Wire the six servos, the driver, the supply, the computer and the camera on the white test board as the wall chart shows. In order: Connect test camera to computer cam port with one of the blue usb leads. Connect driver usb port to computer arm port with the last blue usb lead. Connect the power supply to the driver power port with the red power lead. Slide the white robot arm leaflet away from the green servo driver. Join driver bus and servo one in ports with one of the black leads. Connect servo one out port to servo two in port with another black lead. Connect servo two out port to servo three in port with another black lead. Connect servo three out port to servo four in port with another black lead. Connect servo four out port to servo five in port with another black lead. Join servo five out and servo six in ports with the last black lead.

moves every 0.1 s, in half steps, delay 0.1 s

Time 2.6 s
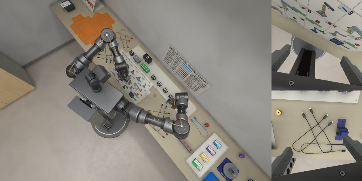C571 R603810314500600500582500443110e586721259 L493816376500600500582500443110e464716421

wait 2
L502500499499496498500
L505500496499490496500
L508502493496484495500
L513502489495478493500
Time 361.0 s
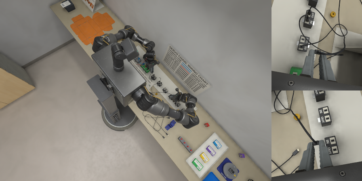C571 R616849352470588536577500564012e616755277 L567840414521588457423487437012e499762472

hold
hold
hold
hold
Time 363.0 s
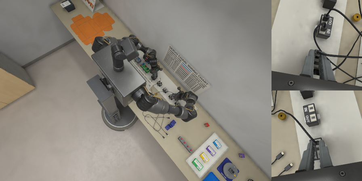C571 R623858358470588536577500564012e617761290 L581861411530588464423500436012e508773456

R500512500 L488500509
R500508500 L494502502
R500506500 L498502501
R500506500 L498504501
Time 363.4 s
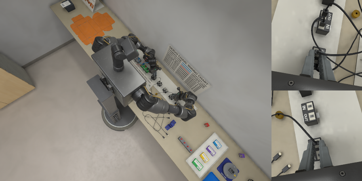C571 R624861358470588536577500564012e616762291 L579861412530588464423500436012e506772458

R498508501 L498506501
R498508501 L498508501
R498508501 L500508500
L500508500
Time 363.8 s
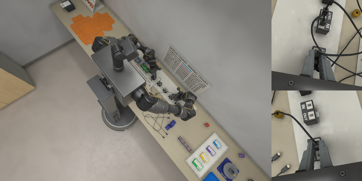C571 R624862358470588536577500564012e616763292 L579862412530588463423500437012e506773458

hold
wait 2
R500508500 L500508500
R500510500 L500510500
R500512500 L500512500
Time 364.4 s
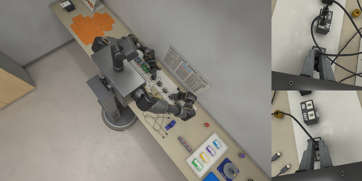C571 R624862358470588537577500564012e616763292 L579862412530588463423500437012e506773457

R500514500 L500514500
R500516500 L500516500
R500514500 L500514500
L500512500
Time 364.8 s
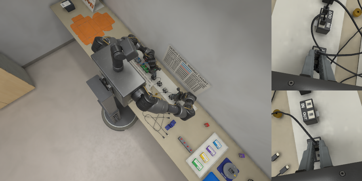C571 R624863358470588537577500564012e615764293 L579863412531588463423500436012e506773457

R500514500
hold
hold
R500508500 L500508500
R500504500500500500500 L501504502
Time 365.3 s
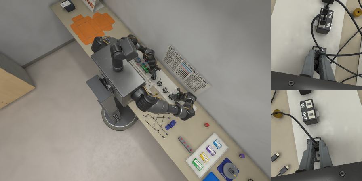C571 R624863358470588537577500564012e615764293 L579863412531588463423500436012e506774457

R500502500 L501500502500500500500
R500498500 L501498502
hold
L500496500
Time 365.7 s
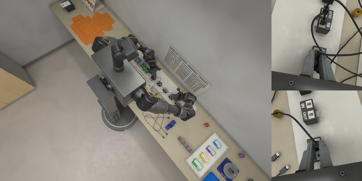C571 R624863358470588537577500564012e615764292 L579863412531588463423500436012e506774457

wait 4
R500500500 L501498502
R500502500500500500514 L501500502500500500514
R500502500500500500511 L501500502500500500511
hold
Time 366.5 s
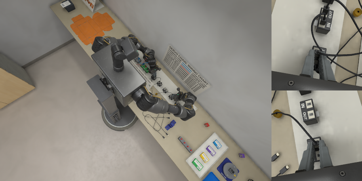C571 R624863358470588537577500564012e615764292 L579863412530588463423500436012e506773457

L498502501
R498498501 L496498501
R501486497 L493478505
R506472494 L490452512
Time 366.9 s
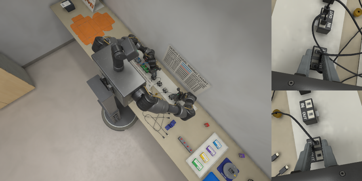C571 R624863358470588537577500564023e615764292 L579863412530588463423500436023e506773457

R510456488 L486424520503506497500
R510446486 L483410523508514493500
R508438493504498499500 L486416520513524489500
R503438501507498495500 L492432513516530486500
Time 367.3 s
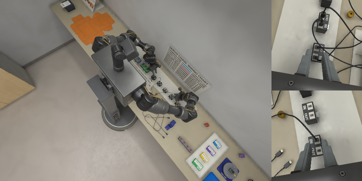C571 R625856356470588537577500563023e617759288 L576850416531588464420504440023e503767466

R498442511510498492500 L497444510518534485500e505452526
R493448522511496490500 L498448507516534486500e506452523
R488448532513496489500 L499452509516532486500
R486448537515496488500e503478478 L497452510518532485500
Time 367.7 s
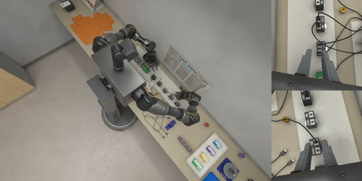C571 R625844358474587542576492565023e618754280 L575837418533589468410519460023e503757472

R486448537516496486500 L497452510518532485500
R484446538516496486500 L498450507518534485500
R483448536517496488500 L498452507518532485500
R484448538519496487500 L500450506518532485500
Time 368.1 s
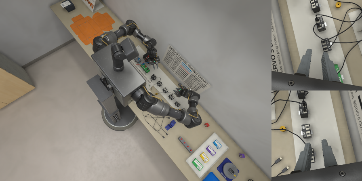C571 R622833365481584550573478565023e618750276 L575827420535589471407532484023e503749476

R486448537517496488500 L499452509516532486500
R484448538516496486500 L499450509516534486500
R485446540516496486500 L499450509518534485500
R484448538516496486500 L499450509518532485500
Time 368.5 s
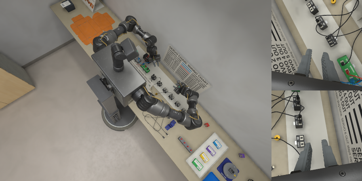C571 R619822373487579559568464564023e618748273 L575817421538588474410542510023e502741479

R484446538516496486500 L498450507518532485500
R483446536516496486500 L498450507518532485500e494456513
R483446536517496488500 L498452507518532485500e495454510
R483446536517496488540 L499452509518532485540
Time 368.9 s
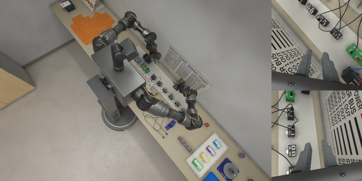C571 R616812381493573568562450561023e618747273 L574807423542587476420548536023e501733481

R484446538518496485540 L500450506518534485540
R484446538518496485540 L500450506516532486540
R484446538516496486535 L500448506516532486540
R484446538516496486500 L498450507518532485532
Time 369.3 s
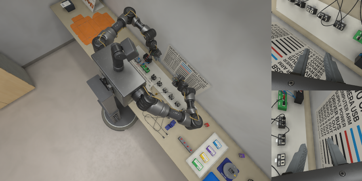C571 R613801388498565576555437556051e618747273 L574797424546586477436550559040e500725483

R484446538516494486500 L498450507518532485500
R483446536516494486500 L498452507518532485500
R483444536516496486500e505498515 L498450507518534485500
R481446537517496488500e506498517 L498450507518534485500
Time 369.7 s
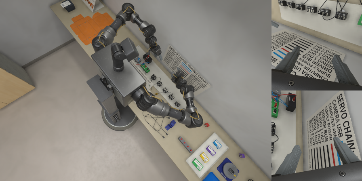C571 R610790395501557582546426550072e619747276 L574787426549584477457547577072e497718485

R481446537517496488500 L500448506516532486500
R483444536516496486500 L500448506516532486500
R483444536516496486500 L498450507515532484500
R483446536516496486500 L498450507517532483500
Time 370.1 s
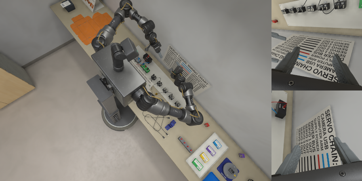C571 R606778403504547588537417542072e620747280 L574776427552581475481540590072e493711487

R481446537516496486500 L498450507518532485500e481464505
R483444536518496485500 L499450504518532485500
R483444534519496487500 L499450504518532485500
R483446534517496488500 L498450505518532485500
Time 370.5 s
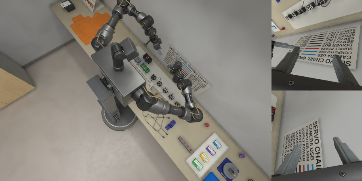C571 R603767410505536593527410533072e621748285 L574766429555579473507529596072e489705488

R483446534516496486500 L498448507516532486500
R481444537516496486500 L498450507516532486500
R479446537516496486500 L498450507518534485500
R481444535516496486500e503502537 L498452505518532485500
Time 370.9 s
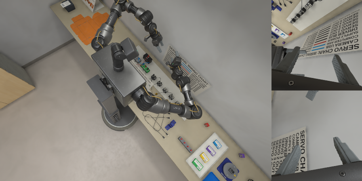C571 R599756417505524597517404523072e621750291 L573756430557576469531515594072e485700489

R484454527515498488500e502500529 L498458505514528486500
R489462521512498491500e502502523 L499466503511522490500
R494478513507498495500 L501480502
L500494500
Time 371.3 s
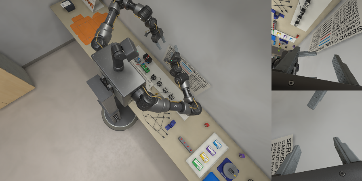C571 R596747423505514599509401514072e622750298 L573747431557574466550501587072e481696489

L500500500500500500500
hold
hold
B499500502
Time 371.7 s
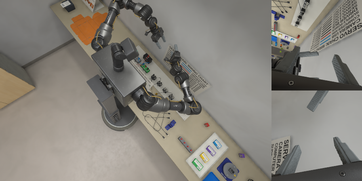C571 R595746424504513599508401513072e622751299 L573747431557574466551500586072e481695489

B498500508
B496500516
B493500525
B490500534
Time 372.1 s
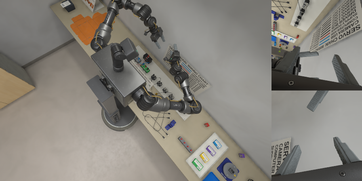C571 R593746426502513599508401513072e622751301 L571747432558574467549500587072e478695488

R494498502 L494498500 B488500542
B486499550
B484499557
R498500501 L498500501 B482499564
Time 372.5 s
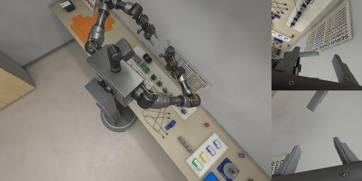C571 R579746436491513599506401514072e622751315 L556747439561574474539500592072e457695484

B480499568
B478499574
R497498497 L497498499 B477498578
R497498497 B476498583
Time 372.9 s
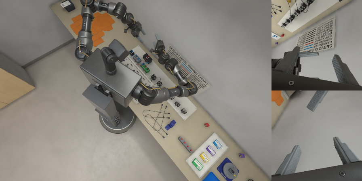C571 R553746448472513595504401515072e618751338 L529747447565574486521500598072e424695472

L497498499 B476498585
B476498585
B475498586
R502500499 B475498587
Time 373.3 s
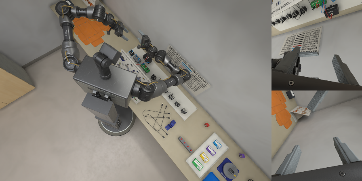C571 R517746456450513586500401515072e608751365 L495747450567574502496500600072e387695448

B475498585
B476498583
B477498581
B478498577
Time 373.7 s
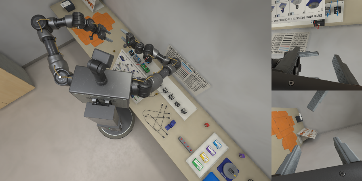C571 R481746455430513571496401515072e591751389 L461747443564574519472500596072e356695415

B479498572
B481498567
B483498561
B485499553
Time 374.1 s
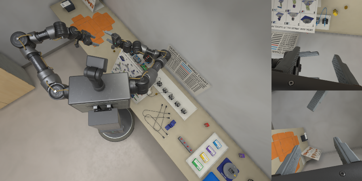C571 R450746447417513554493401514072e572751406 L433747431559574532452500588072e337695381

R504500501 L503500501 B486499546
B489499539
B491499531
R503500501 L503500501 B494499522
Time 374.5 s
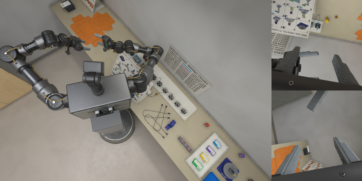C571 R432746438410513542491401512072e558751414 L417747420554574540441500580072e328695358

B496499514
R503500503 L503500503 B498499506
B493499500
B485499496
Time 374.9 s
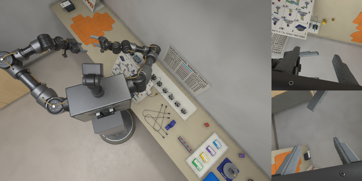C571 R427746434409513538491401512072e554751416 L412747416552574542437500578072e327695350

B474500491
B464500486
B454500482
B446501480
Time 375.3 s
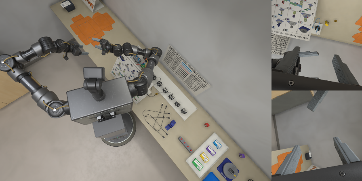C571 R431746427409513539491401513072e558751406 L417747409553574541438501578072e330695343

R504498494 L504498494 B440501477
B435502477
B431502477
B429502476
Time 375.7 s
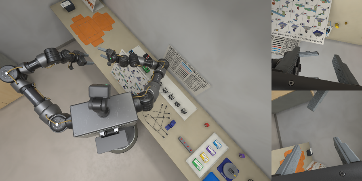C571 R446746405411513544492401513072e571751378 L430747387554574539442500581072e340695326

B428502478
B429502478
B431502479
B434502481
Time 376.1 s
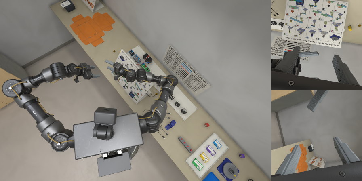C571 R462746377414513549493401513072e585751343 L445746360557574535447500585072e351695306

B440502483
R497502503 L497502503 B448502485
B456502489
B465501493
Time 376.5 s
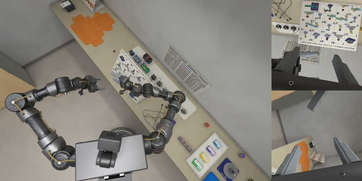C571 R474745353417513554493401513072e595751313 L456746337559574532452500588072e360695288

B475501496
B485501498
R498502507 L498502507 B495501498
B499501495
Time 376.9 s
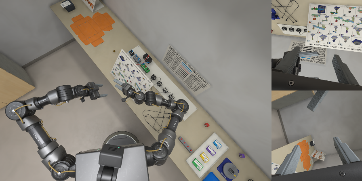C571 R478745342418513556494401513072e598751300 L460746327559574531453500588072e363695279

B500501486
B499501476
R505498496 L505498496 B498501467
B497501460
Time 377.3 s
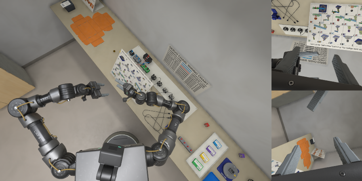C571 R482746343420513558494401514072e602751295 L464747328560574529456500590072e366695283

B497501453
R502500499 L502500499 B497501446
B496501439
B496501433
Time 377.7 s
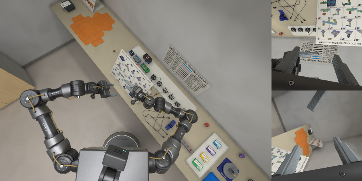C571 R502746341428513568496401514072e614751278 L482747328564574521468500595072e378695297

R503498497 L503498497 B495501428
B495501424
R503498497500502500500 L503498497500502500500 B495501419
B495501416
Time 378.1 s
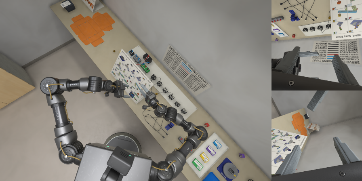C571 R531746333443513581499401515072e627751249 L508747325566574508488500599072e400695315

B495501413
B494502413
B495502414
B495502413
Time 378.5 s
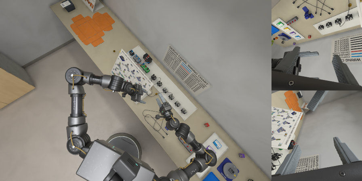C571 R562746316466513593503401515072e635751211 L539747314566574490514501599072e431695330

B495502414
B495502416
B495502420
B496502424
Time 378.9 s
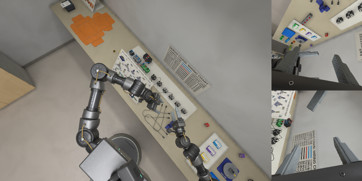C571 R589746291490513599506401514072e634751171 L565747294562574474538500593072e466695337

B496502428
B497502434
R498500501 B497502439
B497502445
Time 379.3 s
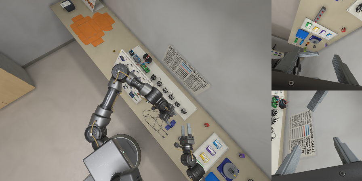C571 R606746266510513599509401512072e625751139 L584747274555574462556500583072e495695337

B497502452
B498502461
R497500503 L497500503 B499502469
R498500505 B499502475
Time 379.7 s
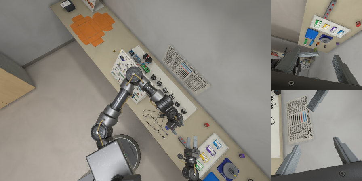C571 R614746247524513596511401511072e615751119 L593747258549574455567500574072e514695333

L499500504500498500500 B500502484
R499500504500498500500 L499500503
hold
hold
